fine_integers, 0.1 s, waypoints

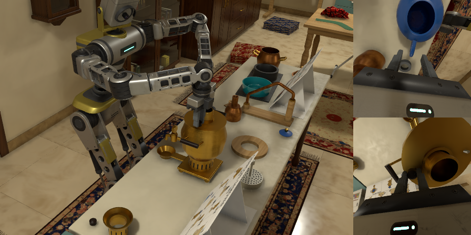R 557 -172 271, 0 0 -100, 17 99 0, 24. L 378 258 94, -1 1 -100, -100 -2 1, 48. Base. Camera 1059 -1326 1056, -39 76 -52, 87 49 5
55697,-17192,27095,2613,31264,57,2382,37763,25844,9421,-22457,21968,123,4789,0,0,0

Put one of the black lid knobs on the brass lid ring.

55697,-17191,26795,11578,29171,11,0,37802,25825,9398,-22459,21973,132,4789,22,-9,-4
